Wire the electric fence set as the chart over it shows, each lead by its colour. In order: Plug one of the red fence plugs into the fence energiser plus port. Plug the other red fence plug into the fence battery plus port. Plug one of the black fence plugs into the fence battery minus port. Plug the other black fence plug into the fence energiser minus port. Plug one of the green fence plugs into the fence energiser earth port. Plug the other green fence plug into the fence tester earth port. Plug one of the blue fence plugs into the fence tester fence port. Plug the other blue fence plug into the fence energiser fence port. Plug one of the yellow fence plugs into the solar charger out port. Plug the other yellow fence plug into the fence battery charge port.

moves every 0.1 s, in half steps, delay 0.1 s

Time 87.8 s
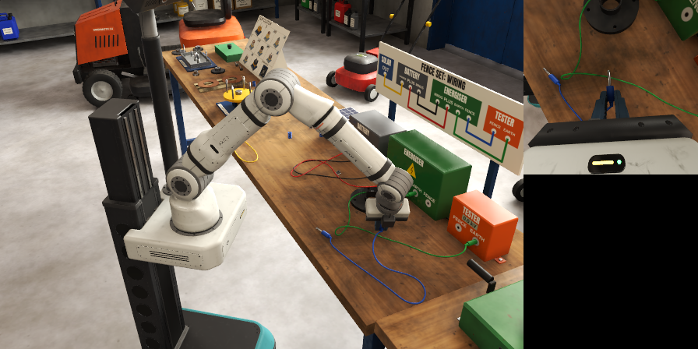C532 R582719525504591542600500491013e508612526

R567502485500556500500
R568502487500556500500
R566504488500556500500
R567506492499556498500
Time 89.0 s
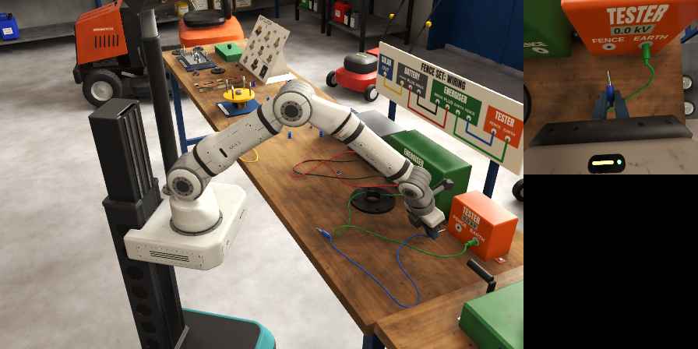C532 R618725523539590518541500409013e519623531

R523502511500502500500
R512498504
hold
hold
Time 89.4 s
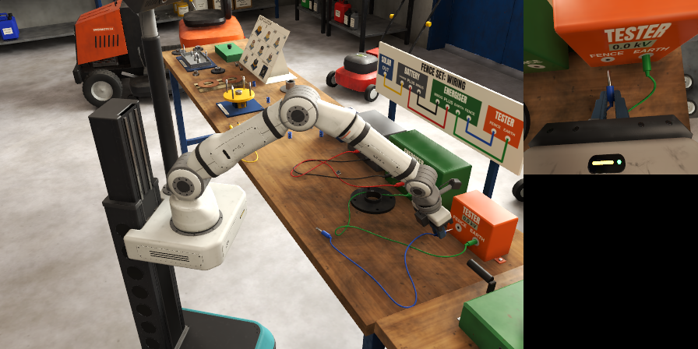C532 R624726525539590516538500407013e522626532

R498500501
R501500502
R508500506
R517500507
R520500508
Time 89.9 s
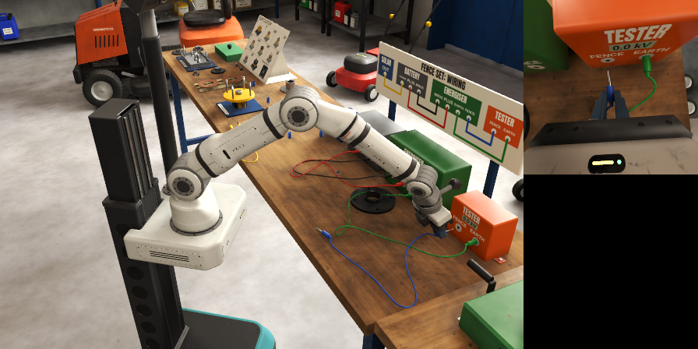C532 R624727525539590516538500407013e523627532

R518500509499500498500
R518498509
R518500509
R522500507
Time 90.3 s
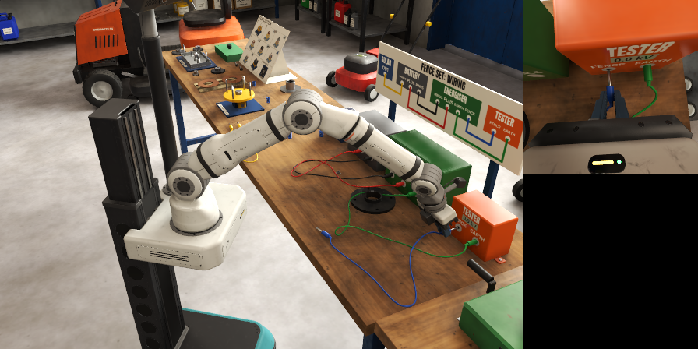C532 R628727527540590516538500407013e525630533

R527502512500500500500
R527500512
R532498514
R532500512
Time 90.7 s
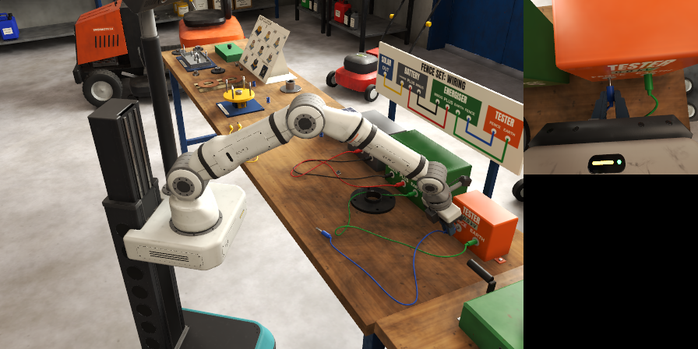C532 R632727528539591516538500407013e527633534

R535502516
R527500512
hold
hold
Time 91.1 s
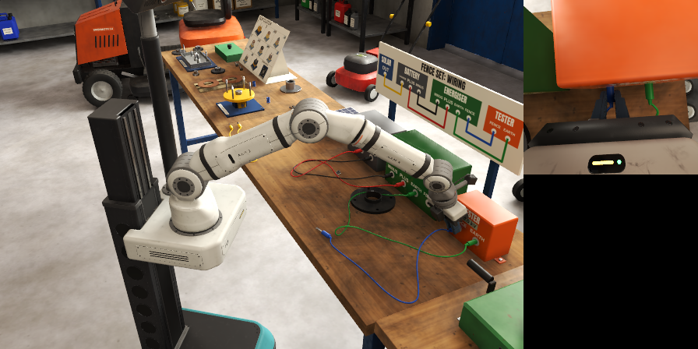C532 R635727530538591515538500407013e529637535

R505500502
R496500499
hold
R495500498
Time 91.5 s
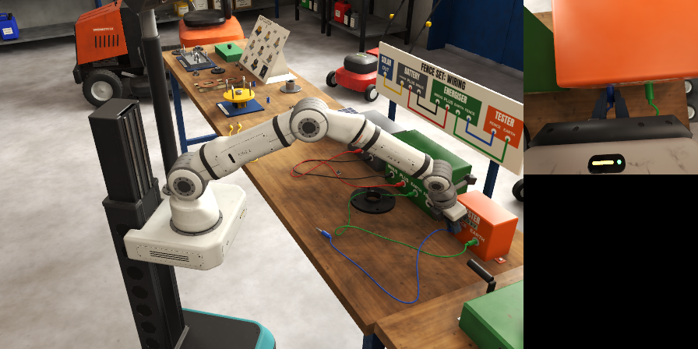C532 R635727530539591515538499407013e529636535

hold
hold
R495500498500500500510
R495500498500500500508
hold
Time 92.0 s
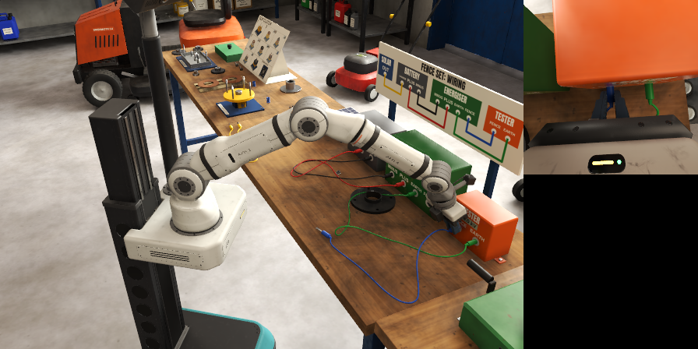C532 R635727530540590516538499407013e528635535

hold
hold
hold
R496488499500500500507
R486470496
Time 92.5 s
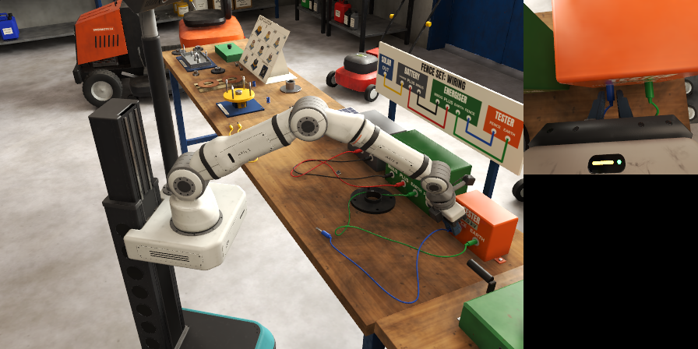C532 R635727529540590516538500407021e528635535

R471454491500494500500
R455446486500482500500
R440450485500468500500
R428458482500456500500
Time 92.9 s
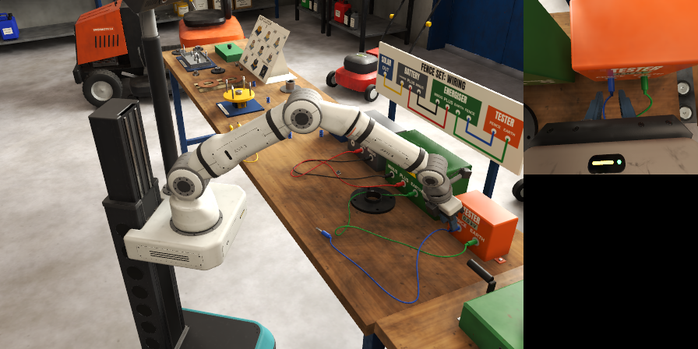C532 R629719528539590518543499410028e523628534

R418470484501448502500
R414480485501444502500
R411488488501444502500
R409494493500444500500
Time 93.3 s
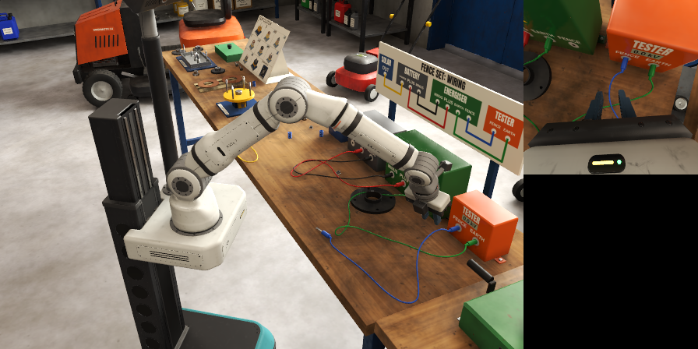C532 R614712524531590530571499429028e515618529

R408498498500444500500
R408500504501444502500
R407504507499444503500
R408506510499444503500
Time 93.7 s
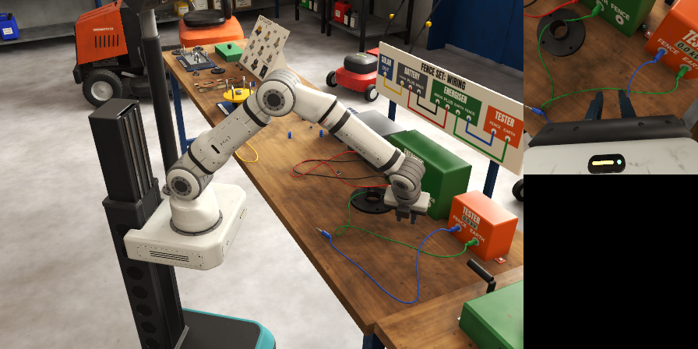C532 R595711524517590539593499462028e508612527

R407508513501444502500
R410510514501446502500
R410512516500446500500
R413512517498444501500
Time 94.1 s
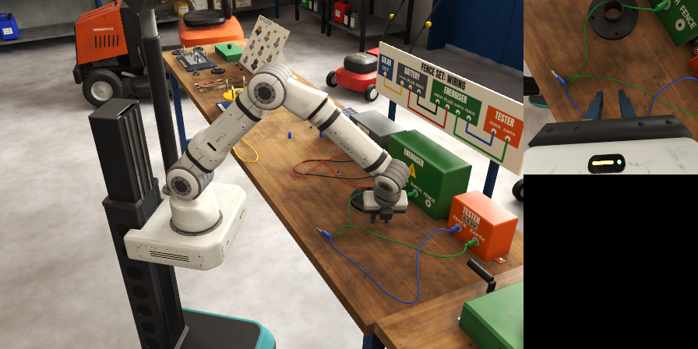C532 R576713526501590543600499500028e503608527

R417514516499446503500
R423516516501452502500
R431518515501456502500
R442518516500462500500
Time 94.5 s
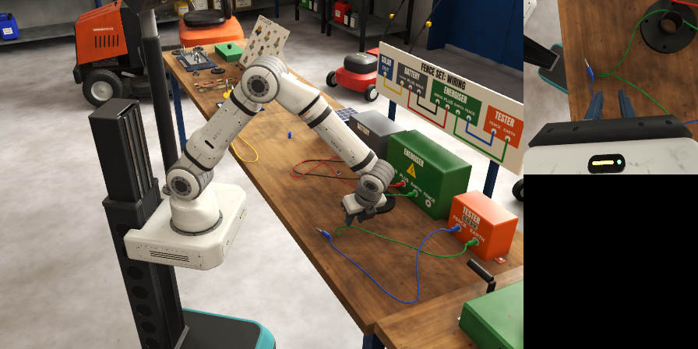C532 R559716529485591540593499537028e500604530

R455524516500468500500
R465528514500476500500
R477526512498484501500
R485522512498492501500
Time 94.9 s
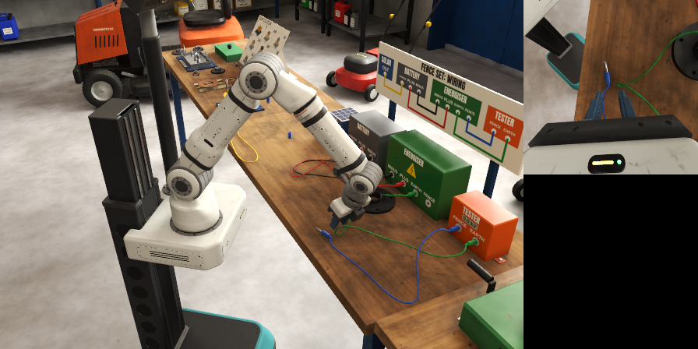C532 R549721532477591535582499558028e499603532

R492514509500496500500
R497508503
hold
hold
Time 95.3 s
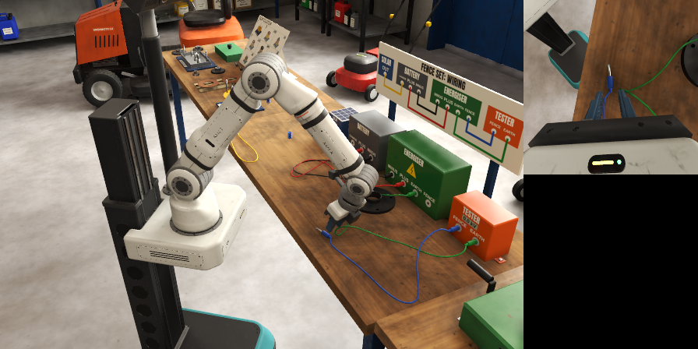C532 R547724534475591534579499561028e500604533

hold
R491514510501500502494
R483528518
R480538522
R483536518
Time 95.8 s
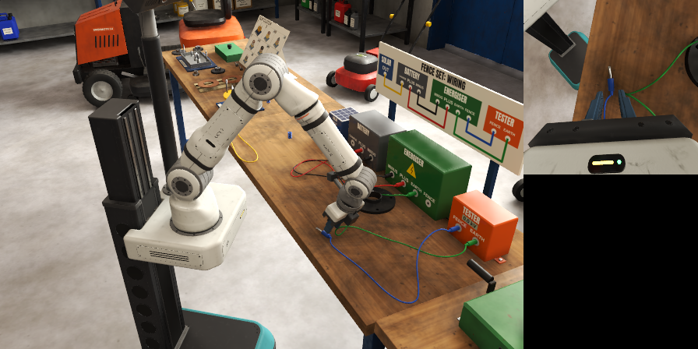C532 R545727536474590534579500561023e501605533

R489530512
R494522506
R494512500
R492506494
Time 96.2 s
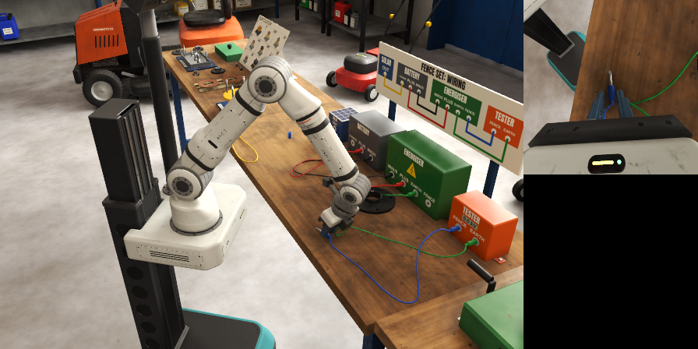C532 R543734539474590534579500561022e504607533

R494504494
R495506498
R498508501
R498506501
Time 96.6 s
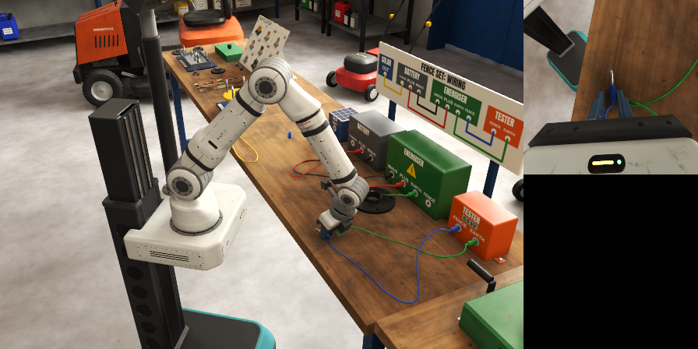C532 R542735538474590534579500561022e504607532

R500504500
hold
hold
R500500500498500501478
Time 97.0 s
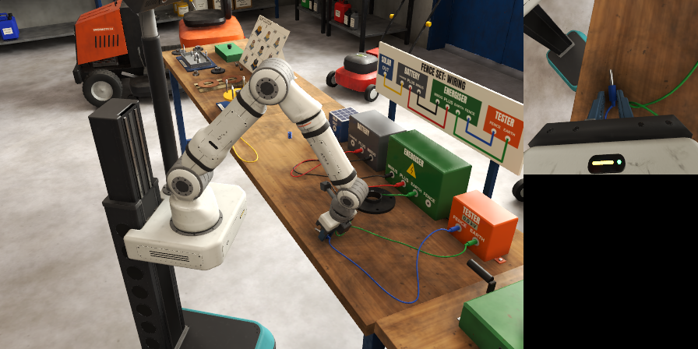C532 R542736538474590534579500561022e505608532

hold
R500498500500500500500
hold
hold
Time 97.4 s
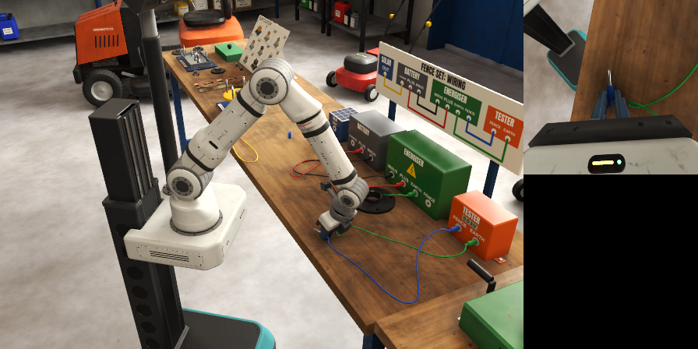C532 R542736538474591533579500561013e505608533

R500500500
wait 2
R500480500500504500500
R500460500500510500500
R507446502500522500500
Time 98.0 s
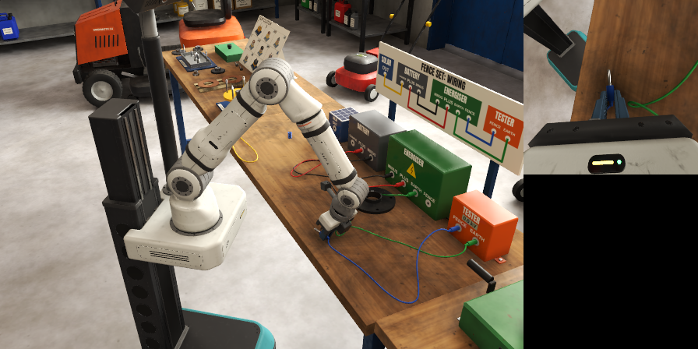C532 R542735538474591534580500560012e504607533

R516446505500534500500
R534450507500544500500
R548456511500550500500
R562468515500554500500
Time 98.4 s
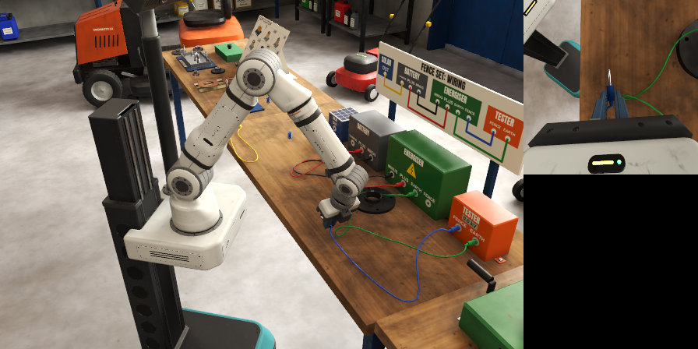C532 R545724539482591538591500541012e496601533

R570480518500554500500
R574488517502554499500
R574494517502554499500
R574498517500554500500
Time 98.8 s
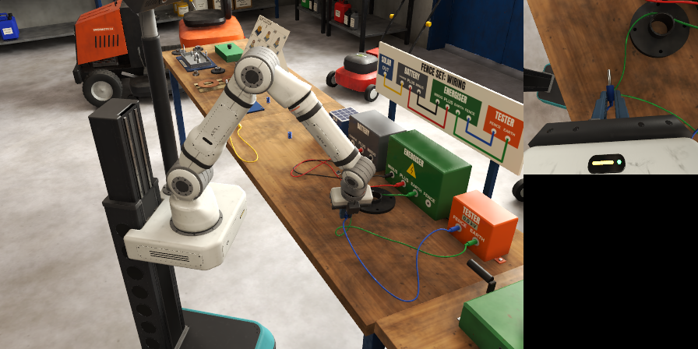C532 R559719542498591542600500504012e496601535

R574500519499554498500
R574502517499554498500
R574502517499554498500
R574502517500554500500
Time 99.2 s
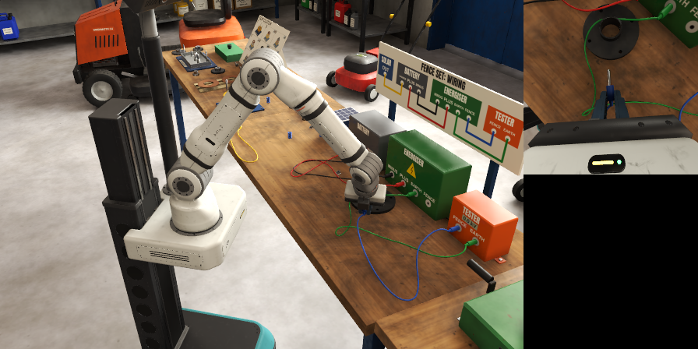C532 R574719546514590540594500466012e499603537

R574502517500554500500
R572506518499554498500
R570508518499554498500
R565512518499550498500
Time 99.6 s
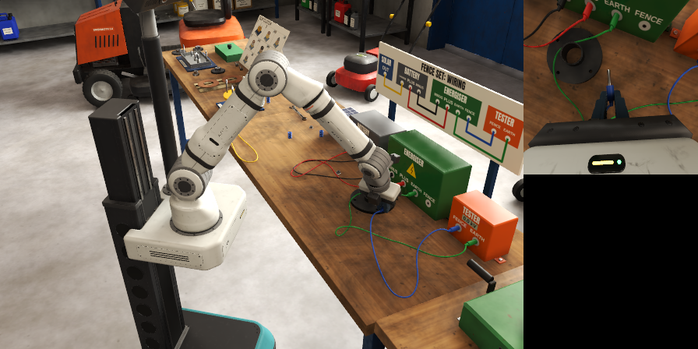C532 R589720549528590532574501433012e504606541

R558516516499546498500
R550520517500540500500
R542520517502534499500
R541518515500522500500
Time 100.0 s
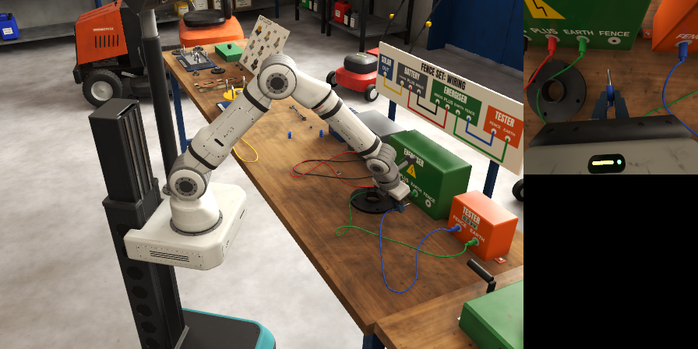C532 R602723553537590521548500412012e509610545

R539514516499512498500
R532508514500506500500
R522502509
hold
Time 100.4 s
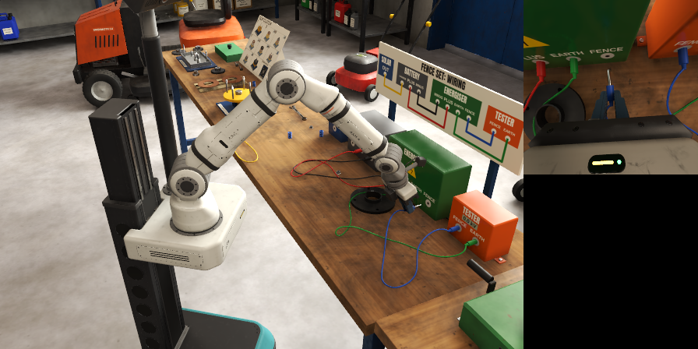C532 R610726556539590517538500407012e514615548

hold
R500498500499500498500
hold
hold
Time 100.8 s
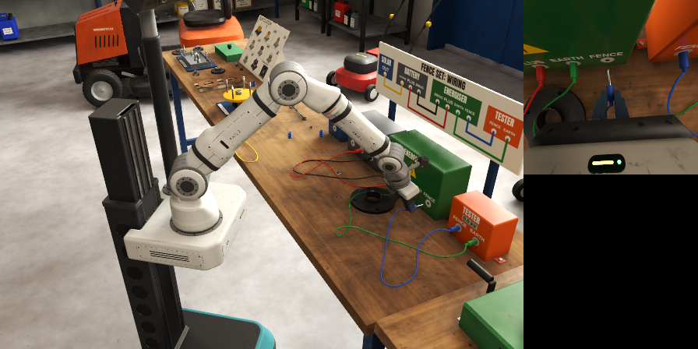C532 R611726557540590517538500407012e515616548

R508502504
R515502507
R518502511
R518500509
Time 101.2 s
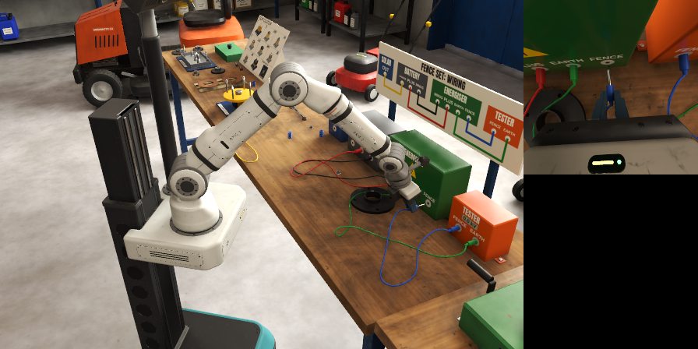C532 R613727557540590516538500407012e516617549

R517500507
R519500506
R522500509
R525500511
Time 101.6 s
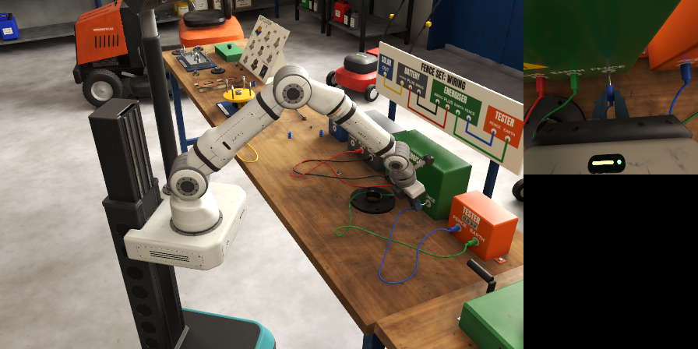C532 R616727559540590516538500407012e518619549

R527498512500500500500
R534498514
R532500512
R534500514
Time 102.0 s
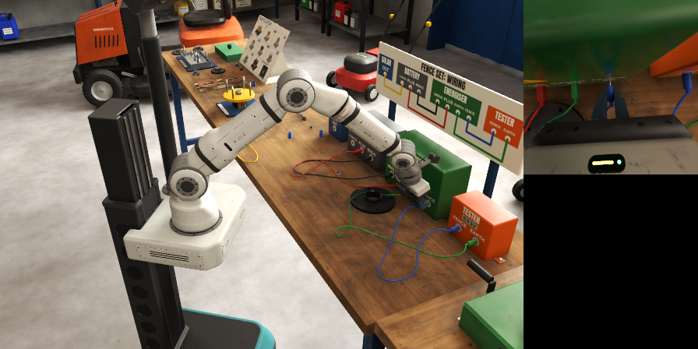C532 R620727561538591516538501407013e521622550

R522500509
hold
hold
R508500504
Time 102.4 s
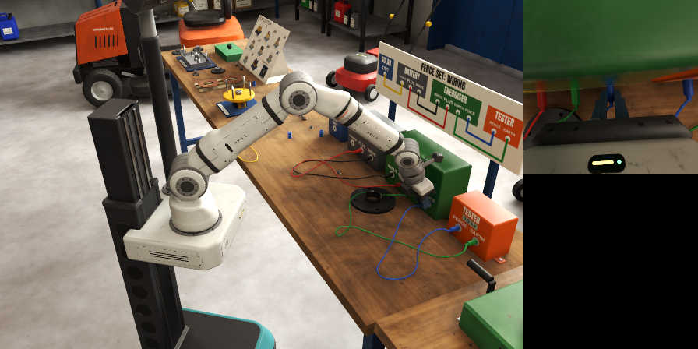C532 R622727561538591516538501407012e522624551

R498500501
R496500499
hold
hold
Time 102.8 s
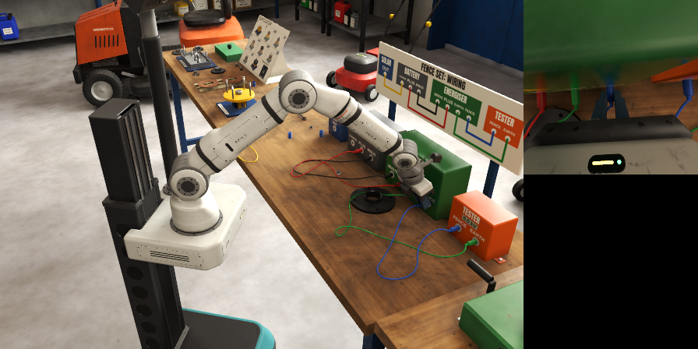C532 R622727561540590516538500407012e521623551

R496500499499500503510
R496500499499500503509
R497498499500500500500
hold
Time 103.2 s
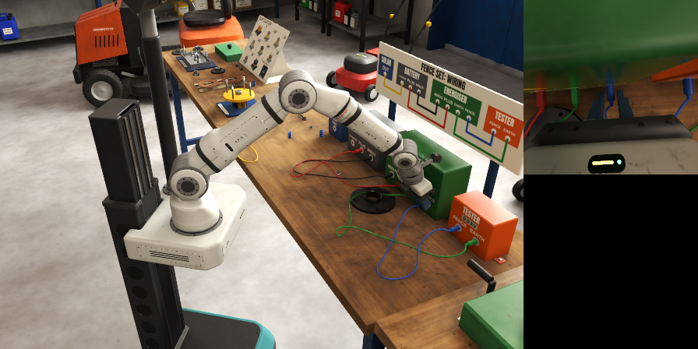C532 R622727561539591516538500407022e521623551

R497496499500500500507
R489480498500498500500
R478460497
R453446504500494500500
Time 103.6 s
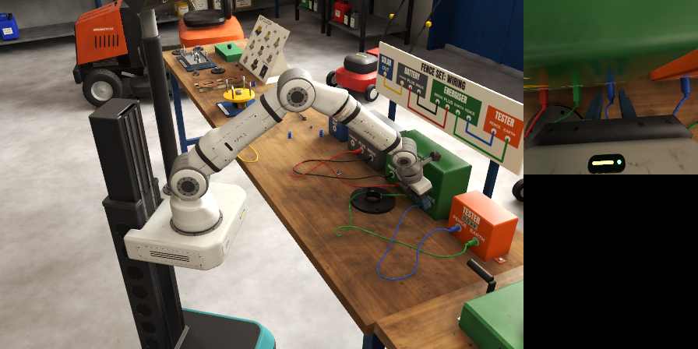C532 R621724561539590516538500408028e520621551

R427444515500490500500
R403454531500482500500
R386464543500478500500
R378478557501476502500
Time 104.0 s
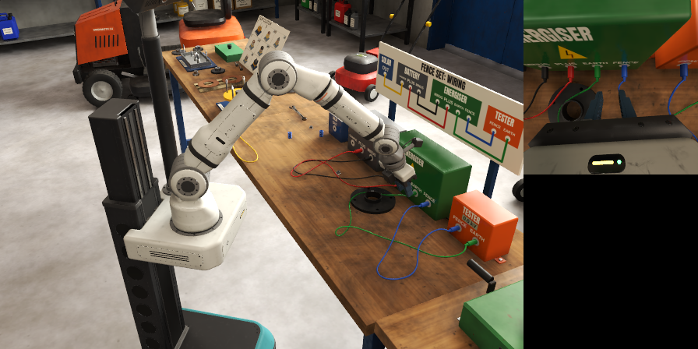C532 R604714565538590520546500411028e508609551

R378484563501474502500
R383490572499474503500
R387494579498474501500
R393498589500474500500
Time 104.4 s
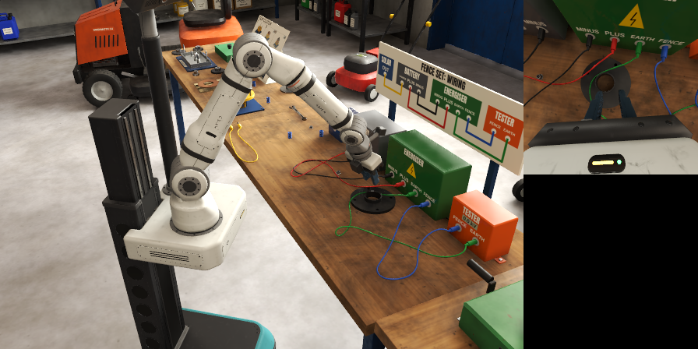C532 R580711579534590526561500421028e492598555

R400500598501474502500
R407502604501476502500
R410504607501474502500
R412504608501474502500
